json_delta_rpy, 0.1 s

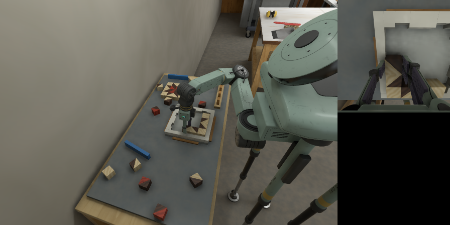R 525 -98 918, 0 0 -100, -15 -99 0, 41. Base. Camera 457 563 1647, 17 -72 -68, -98 -17 -7

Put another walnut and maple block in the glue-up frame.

{"arm": {"position": {"x": 0.0, "y": 0.0, "z": -0.5}, "grip": 0.47}}
